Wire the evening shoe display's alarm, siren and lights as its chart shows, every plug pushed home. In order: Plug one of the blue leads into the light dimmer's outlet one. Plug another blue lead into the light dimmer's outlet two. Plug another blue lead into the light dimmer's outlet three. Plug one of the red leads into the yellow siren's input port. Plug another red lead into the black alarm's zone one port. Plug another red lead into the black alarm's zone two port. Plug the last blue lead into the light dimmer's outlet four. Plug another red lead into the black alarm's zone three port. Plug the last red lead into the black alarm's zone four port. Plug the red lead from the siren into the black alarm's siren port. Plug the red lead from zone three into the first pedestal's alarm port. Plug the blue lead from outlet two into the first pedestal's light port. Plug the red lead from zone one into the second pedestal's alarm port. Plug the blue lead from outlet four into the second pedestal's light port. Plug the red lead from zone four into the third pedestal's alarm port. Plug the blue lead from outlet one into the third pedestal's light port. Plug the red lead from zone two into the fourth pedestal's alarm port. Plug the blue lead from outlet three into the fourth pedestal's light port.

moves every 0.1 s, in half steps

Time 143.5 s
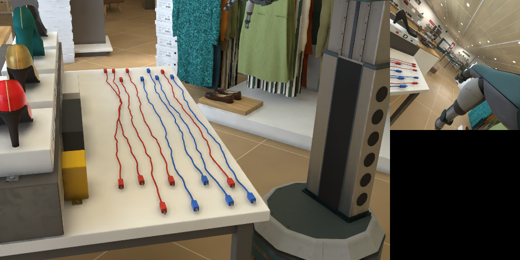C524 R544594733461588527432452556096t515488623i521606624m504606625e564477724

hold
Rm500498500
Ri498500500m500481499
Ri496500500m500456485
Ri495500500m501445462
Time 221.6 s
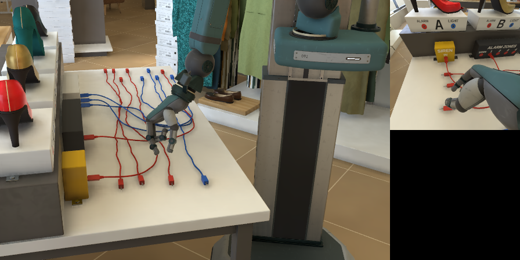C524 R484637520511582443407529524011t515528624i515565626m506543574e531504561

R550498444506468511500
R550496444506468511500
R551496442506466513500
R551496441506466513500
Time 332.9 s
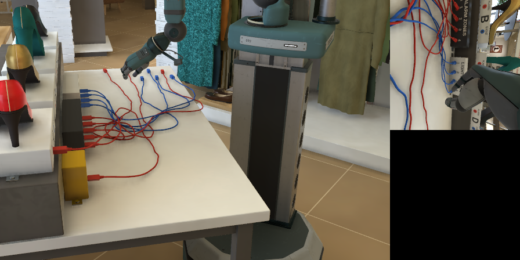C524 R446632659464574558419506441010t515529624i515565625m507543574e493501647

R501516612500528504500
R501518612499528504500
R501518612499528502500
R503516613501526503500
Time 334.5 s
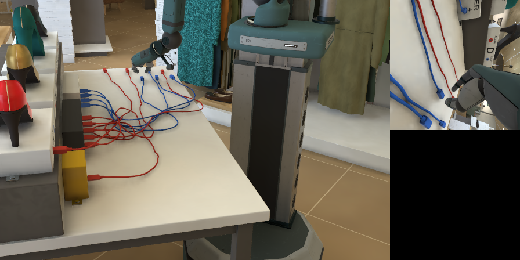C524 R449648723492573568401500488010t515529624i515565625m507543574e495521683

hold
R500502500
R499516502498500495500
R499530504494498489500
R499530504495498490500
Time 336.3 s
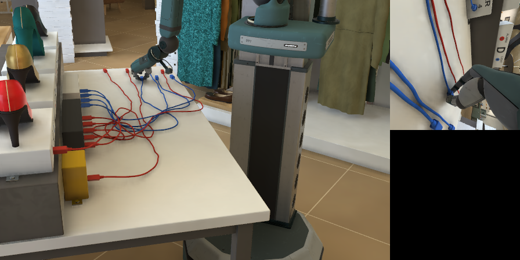C524 R449656724496575566401507487002t515534625i515559626m507543574e494526685

Rt501509497i502488496m500500497
Rt502515494i503483493
Rt502516494i503482493m500500497
R500498500t501516494i503482493m500500497
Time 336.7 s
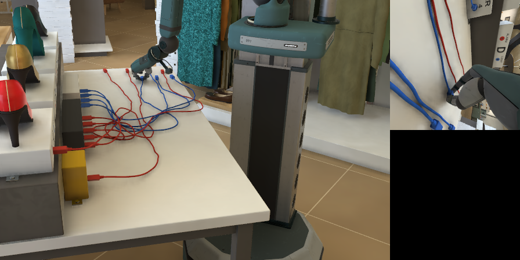C524 R449656724497575566401507487000t515535624i516558626m507544571e494526685

R501480498m500500497
R500458496t502514496i503485495m500500497
R496440483500496500500t501509498i502490497m500500497
R490430466501490498500t501507498i501491497m500500497
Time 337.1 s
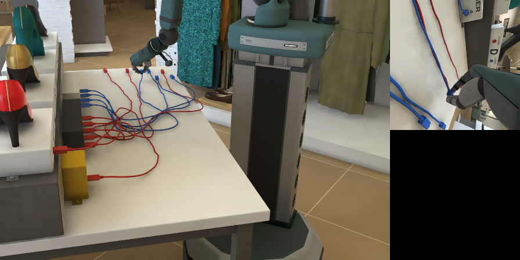C524 R448646721495575566401507485001t515535624i516558626m507544567e496518682

R482428441501486496500m500500497
R478430425501482496500t501509497i501489496m500500497
R476436413501478496500t502512496i502488496
R476444407501476496500t502514496i502487496m500501498
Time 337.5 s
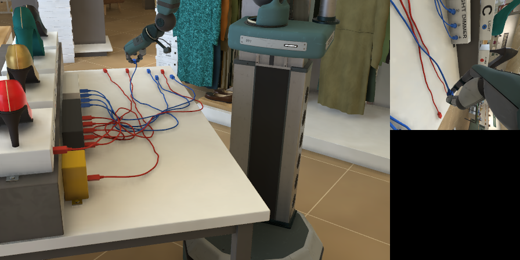C524 R443631704488574566405510471001t515535624i516558626m507544564e498504671

R479452401501476496500t502515495i503485495
R483460396501474496500t502516494i503483493
R486468393502474494500t502517494i503482493
R491476391502472494500
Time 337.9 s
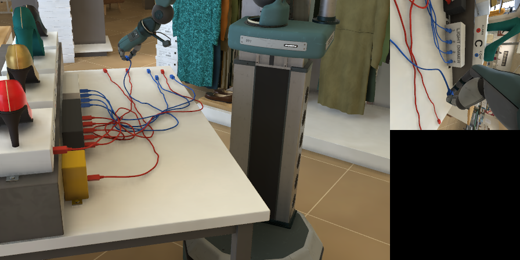C524 R439623682477574564413514453001t515535624i516557626m507545563e501495658

R496482389501472496500t502516494
R500486386501472496500
R502490385502470494500
R505494384504468495500
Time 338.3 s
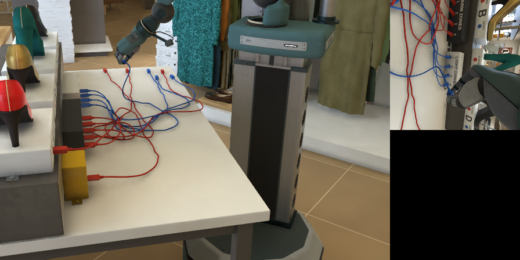C524 R439620659466573559426518436001t515535624i516557626m507545563e503490646

R507496384503468497500
R507498384503468497500
R505498384503468497500
R505498384503468497500
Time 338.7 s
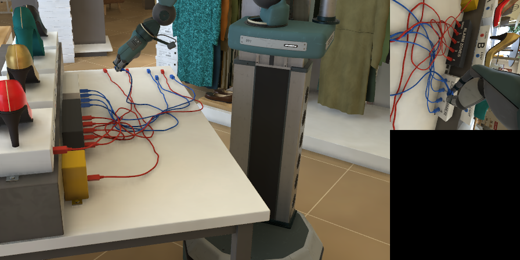C524 R440619634454572553443522421001t515535624i516557626m507545563e505488635

R507496383504468495500
R507496383504468495500
R507496383503468497500
R507498383503468497500
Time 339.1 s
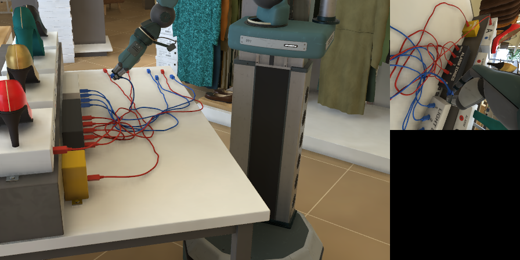C524 R442618610445571543464527411001t515535624i516557626m507545563e507488624

R507498383503470497500
R507496383504470500500
R507496383504470500500
R509498383505472498500
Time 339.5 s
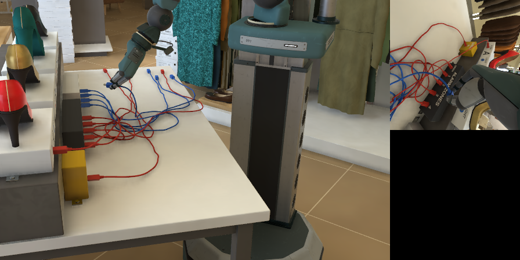C524 R443617586437571533485531406001t515535624i516557626m507545563e510489614

R509498385505474498500
R509496383503474499500
R509496383503474499500
R509496385504476500500
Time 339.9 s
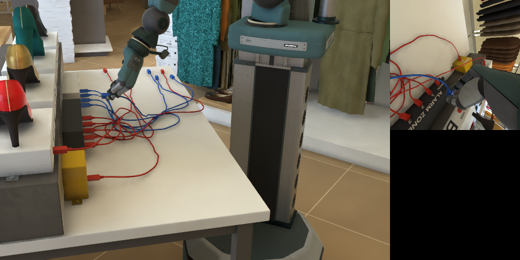C524 R444616561433570523503534406001t515535624i516557626m507545563e512491604

R509496385504476500500
R509496385502478501500
R507496384502480501500
R504498386503480499500
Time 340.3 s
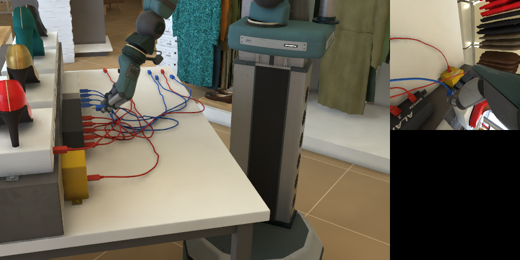C524 R444616537430570514518537409001t515535624i516557626m507545563e513497594

R497500387504482500500
R489502392502486501500t503517494i503483493
R475506417502492501500
R464510445
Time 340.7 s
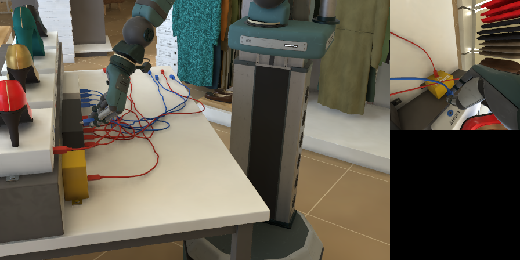C524 R440617517429570510526539412001t515535624i517557626m507545563e511506585

R465510469
R474508485
R483504493
R491502496t503514496i502486495m500500499
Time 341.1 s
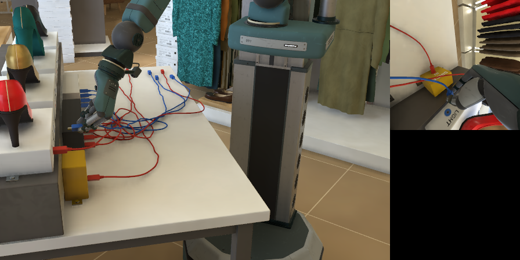C524 R434618514429569510526539412001t515535624i517557626m507545563e508513583

Rt503509498i501491497
Rt502508498i500492497
hold
hold
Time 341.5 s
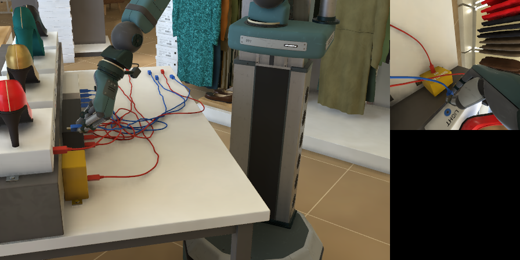C524 R434618514428569510526539412002t516534624i516558626m507545562e508513583

Ri501492498
hold
R494500504498504499500
R484502509497508497500
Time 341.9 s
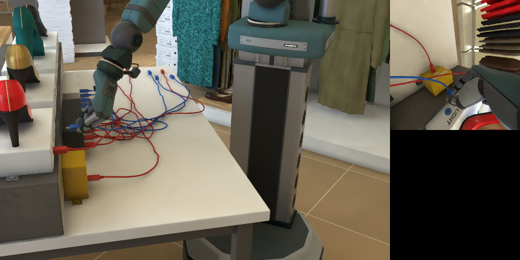C524 R433618514429570511524538411002t516535624i516558626m507545562e508513583

R478504513497510497500
R480506512497508497500
R484502507499506497500
R490500505498504499500
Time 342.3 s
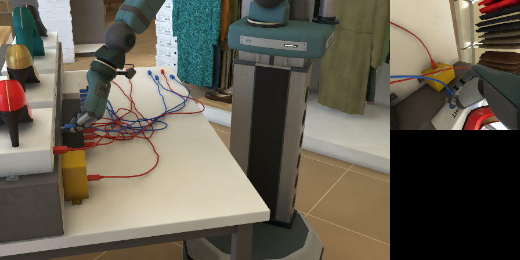C524 R429619516431571514520537409002t516535624i516558626m507545562e506515583

R494502504
hold
hold
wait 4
R498498499
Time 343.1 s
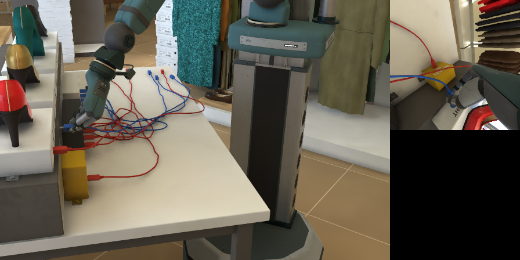C524 R429620517431571514519536409002t516535624i516558626m507545562e506515584

R494498498502498501500
R490500498
R488500497
R490500498
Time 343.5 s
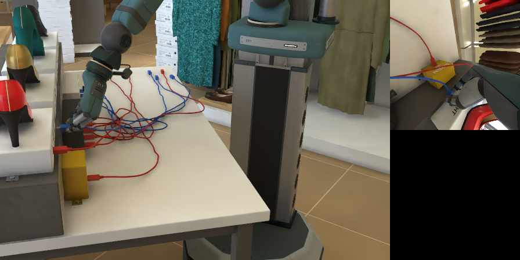C524 R427620516431571514520537409002t516535624i516558626m507545562e505516583

R492500499t500508497m500500501
R493500497502500501500
R493500497
hold
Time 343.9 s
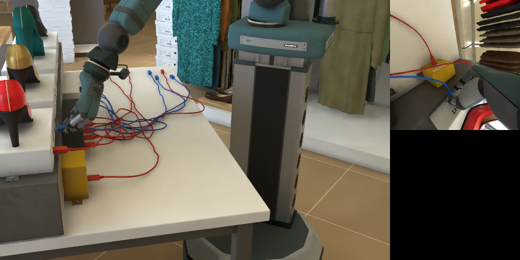C524 R425620516431571514520538410002t516535624i516558626m507545563e504518583

hold
R499498502500500500500t501509497i502489496
hold
Rt501508498i502492497
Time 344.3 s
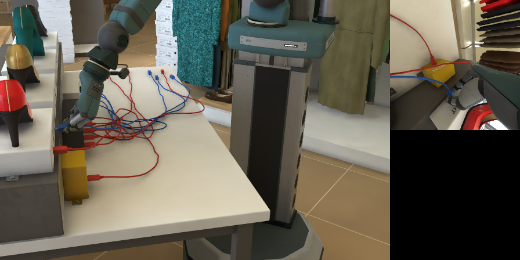C524 R425619516431571514520538410002t515534624i516557626m507545563e504518583

Ri501493498
R498500499502498501500t501512497i501490497
R492500499504498500500t502514496i502487495
R488500497504496500500t502515495i503485494
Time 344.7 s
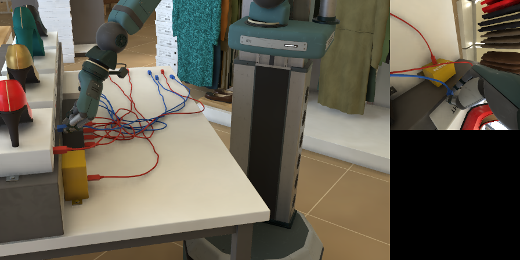C524 R425619516431571515521540411001t516535624i517558626m507545563e504518583

R486500499506496500500t502517494i503481493
R482498497506496500500t501521492i502479491
R482498497504496500500t501523490i503476489
R482500497504498500500t501526489i500474487
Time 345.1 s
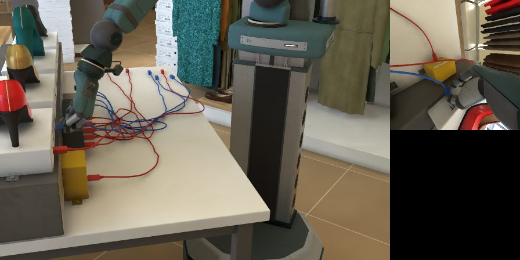C524 R423619516431570516524543413000t517536623i522557626m507545563e503520583

R486504497t502528487i496472485
R483500495501498503500t502527488
R482500502502498501500
R487498501
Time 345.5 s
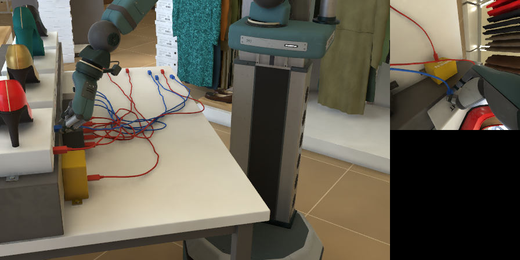C524 R422620515431570516526545415000t516537624i516558626m507545563e502522582

R486498499495504502500
R490496498490506503500
R496498500492506503500
R501498503493504502500
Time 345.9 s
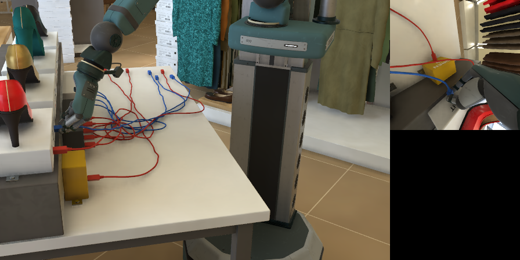C524 R423620515431571515522541412000t515537624i516558626m507545563e503521583

R506498500493504502500
R506498500493504502500
hold
R504498501
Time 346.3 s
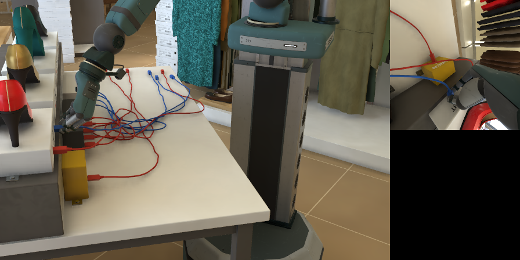C524 R423620515431570515520538410000t513536624i516557626m507545563e503519583

R504498500
hold
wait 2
R502498501t503515495i503484494
R500498500500500500500t500501500i500499500
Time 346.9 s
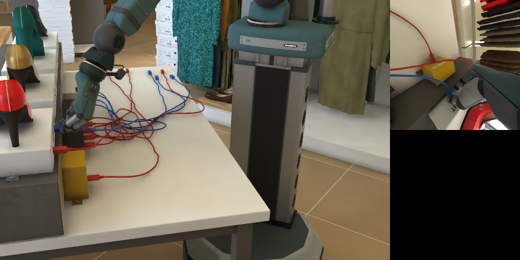C524 R423620515431570515520538410001t513536624i516558626m507545563e503519583

Rt500498500i500502500
R503496499t500496500i499504500
R514484497500498500500t500494499i499507499m500500502
R529470498500496500500t501494500m500500504
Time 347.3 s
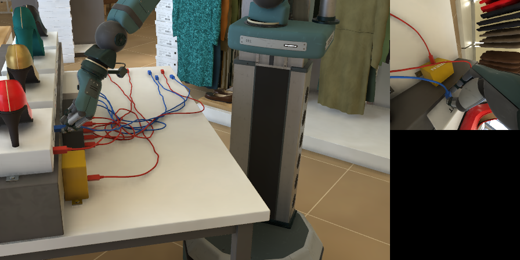C524 R425617515430570514521538410009t513530624i515563625m507545564e504518583

R540456513497498501500t502497501i500503500m500499504
R543452534m500497505
R535466565495506502500t501501500m500498505
R522486592494512504500
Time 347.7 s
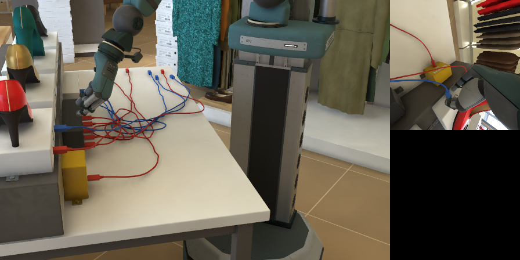C524 R433609525429569513518536408010t515529624i515565626m507542570e510504589

R514500607494514504500
R513508610491516505500m499500502
R510514611491518505500
R508518611491518505500m500501502
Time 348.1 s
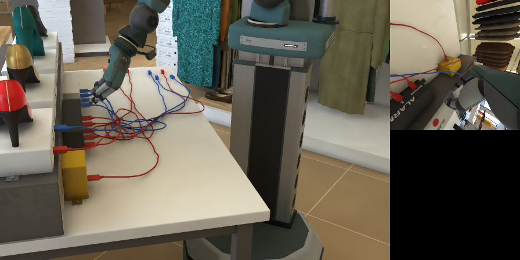C524 R436611548428568517505530405010t515529624i516565626m506542573e512495598

R509522609491518507500
R509524609491518507500m500501501
R511524609493520508500
R509526609493520508500
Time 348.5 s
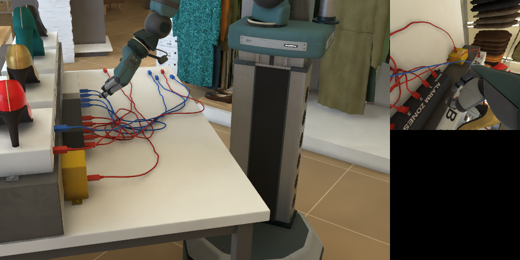C524 R439616571427565523490523403010t515529624i516565626m506543574e509492606

R509526609492522510500
R509528609492524510500
R509528609492524510500
R509528609492524510500
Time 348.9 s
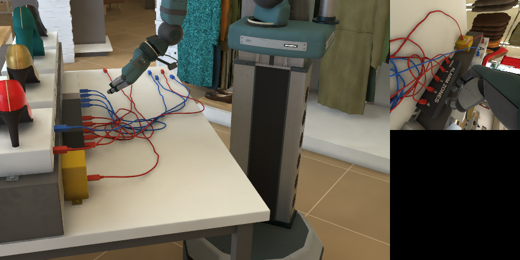C524 R442622594428562531472515405010t515529624i516565626m506543574e503495612

R509526609494526510500
R511526609494526510500
R511526609494526510500
R509528609494528510500
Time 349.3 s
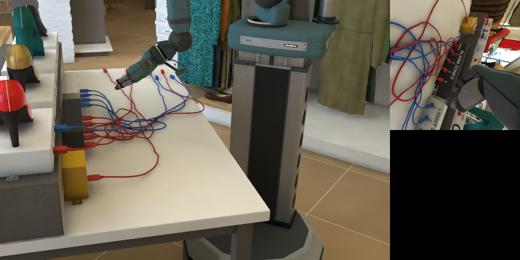C524 R444627617430558542453507412010t515529624i516565626m506543574e494502621

R509528609496528509500
R510526607497528507500
R510522596497526507500
R509520581500522506500
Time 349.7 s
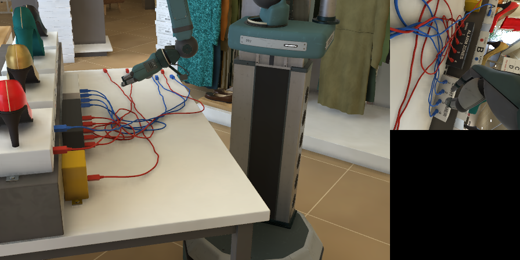C524 R447633639436556553437501423010t515529624i516565626m506543574e486511633

R506514560500516504500
R504508540501510503500
R503504520
R501502509
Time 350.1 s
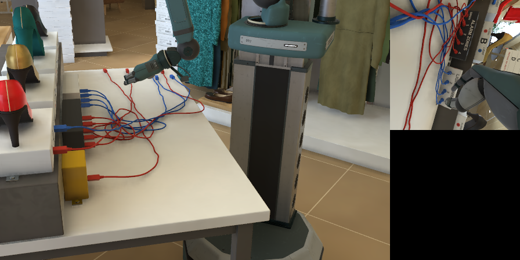C524 R447634646439555557432500427010t515529624i516565626m506543574e483515639

hold
R500500500499500502500
hold
R500500500
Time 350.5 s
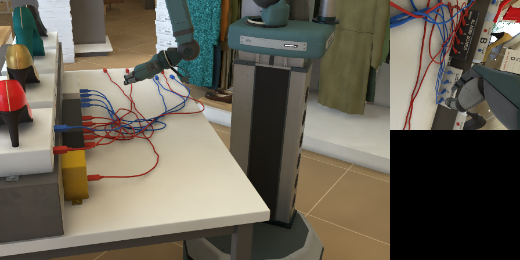C524 R447634646439554557432500427010t515529624i516565626m506543574e483515639

B499500501
B496500508
B488500521
B479499536
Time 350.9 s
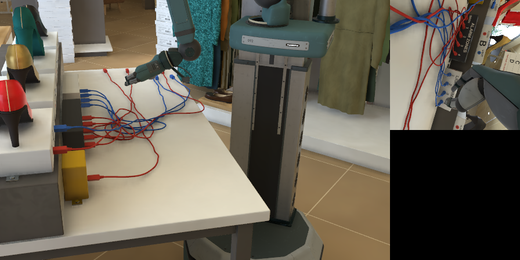C524 R449635644436554555435500424010t515529624i516565626m506543574e484515639

R502498501 B472499549
B466498559
B462498567
R500500500 B460497571
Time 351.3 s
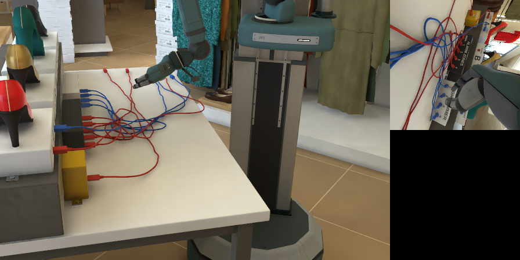C524 R457634637427554542450500413010t515529624i516565626m506543574e492515638

B459497571
B461497567
B465498561
B470498552
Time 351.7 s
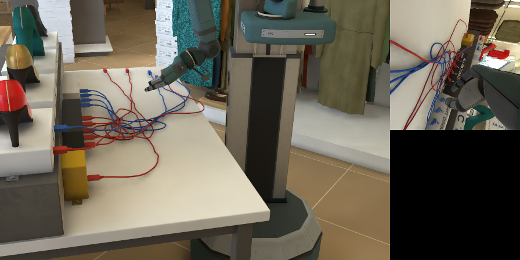C524 R467634632420554526469500405010t515529624i516565626m506543574e501515640

B476499540
B485499526
R498500499 B494500511
R498502499 B499500499
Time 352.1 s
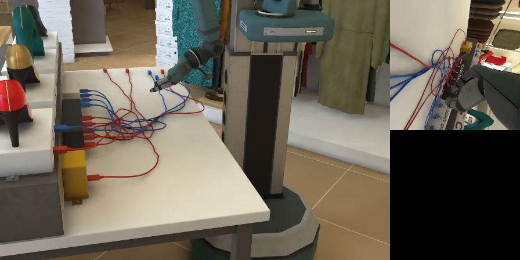C524 R470634631419554521475500403010t515529624i516565626m506543574e505515641

B500500489
B500500479
B501500470
R500500500 B501500461
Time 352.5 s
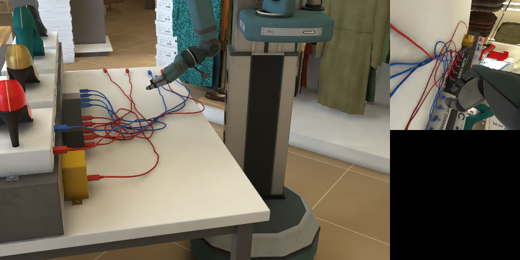C524 R466635638421554527468500405010t515529624i516565626m506543574e502515645

B500500453
B500500446
R499498502 B501500440
B501500434
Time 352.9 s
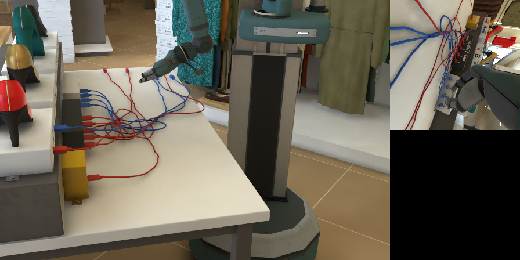C524 R458634657426554540452500412010t515529624i516565626m506543574e495515657

R499500502 B500500428
B500500424
R499500502500500500500 B501500422
B501500420
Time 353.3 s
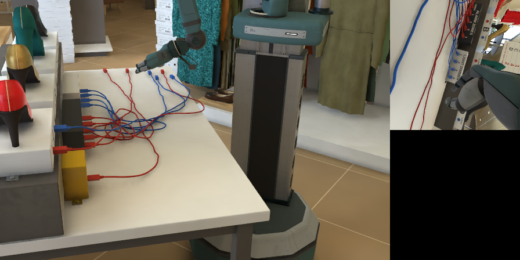C524 R453634683438554556433500426010t515529624i516565626m506543574e489515674

B500500419
B500500418
B501500420
B501500422
